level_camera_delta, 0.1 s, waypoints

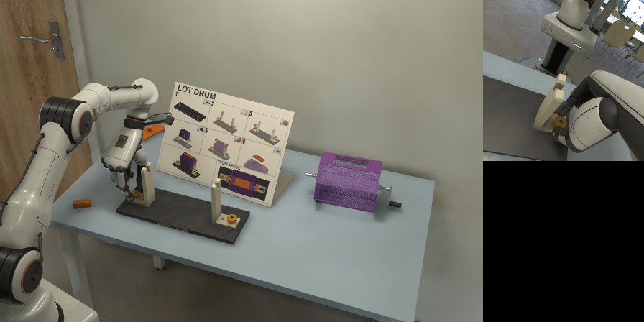R -313 1070 1347, 14 99 -6, -55 3 -84, 10, tips 20 44 176, 23 88 178, 9 64 89, -15 61 80, -31 60 72. Base. Camera 1116, 1 58 82, 100 -1 0

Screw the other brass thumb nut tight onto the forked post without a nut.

R499500500500506501490t511527491i503477491m500500501r500500500l501499500 B500500500
